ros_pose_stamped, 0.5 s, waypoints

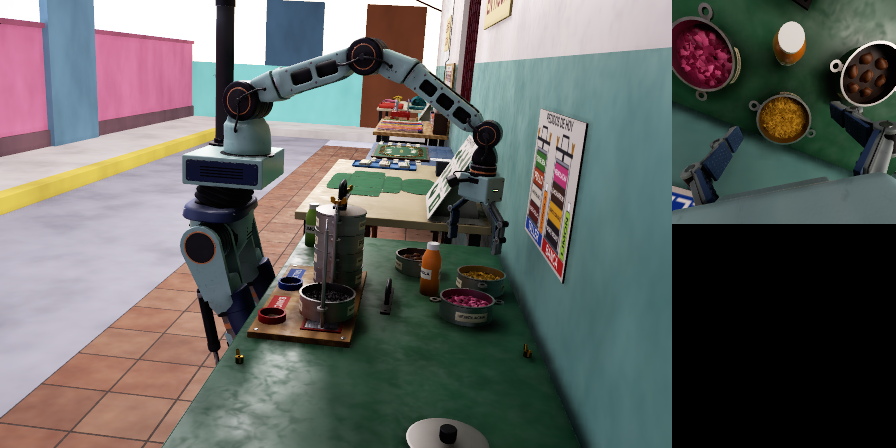R 656 -141 124, -2 1 -100, -66 75 2, 138. Base. Camera 496 -1684 548, -12 96 -25, 99 14 5
pose: {position: {x: 0.6561, y: -0.1412, z: 0.1236}, orientation: {x: 0.354, y: -0.935, z: -0.007, w: 0.007}}
gripper: {position: 0.1380}
base: {forward: 0.0000, left: 0.0000, turn_left: 0.000}

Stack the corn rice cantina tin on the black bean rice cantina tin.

pose: {position: {x: 0.6852, y: -0.1283, z: 0.0748}, orientation: {x: 0.405, y: -0.914, z: -0.005, w: 0.000}}
base: {forward: 0.0000, left: -0.0002, turn_left: 0.000}
